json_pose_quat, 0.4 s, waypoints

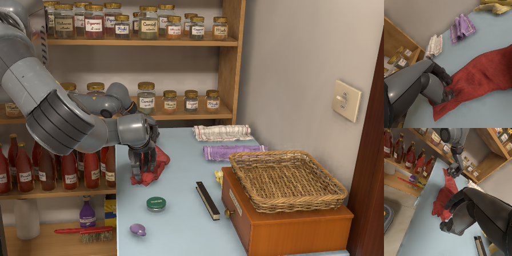R 389 -30 57, 4 7 -100, 27 96 8, 33, tips 16 22 124, 26 71 125, 6 71 124, -15 72 121. L 430 274 19, 2 0 -100, -96 -28 -2, 14, tips 17 -31 123, 25 -61 124, 6 -63 124, -13 -57 121. Base. Camera 342 -1144 630, 17 92 -36, 99 -16 4
{"right": {"position": [0.389, -0.030, 0.057], "rotation": [0.013, 0.139, 0.990, 0.038], "gripper": 0.033, "thumb": [0.016, 0.022, 0.124], "index": [0.026, 0.071, 0.125], "middle": [0.006, 0.071, 0.124], "ring": [-0.015, 0.072, 0.121]}, "left": {"position": [0.430, 0.274, 0.019], "rotation": [0.006, -0.801, 0.599, -0.009], "gripper": 0.014, "thumb": [0.017, -0.031, 0.123], "index": [0.025, -0.061, 0.124], "middle": [0.006, -0.063, 0.124], "ring": [-0.013, -0.057, 0.121]}, "base": [0.000, 0.000, 0.000]}

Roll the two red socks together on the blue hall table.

{"right": {"position": [0.396, 0.008, 0.050], "rotation": [0.012, 0.137, 0.990, 0.024], "gripper": 0.034, "thumb": [0.016, 0.021, 0.124], "index": [0.026, 0.072, 0.125], "middle": [0.006, 0.072, 0.124]}, "left": {"position": [0.431, 0.274, 0.018], "gripper": 0.015, "thumb": [0.016, -0.030, 0.123], "ring": [-0.014, -0.057, 0.121]}}
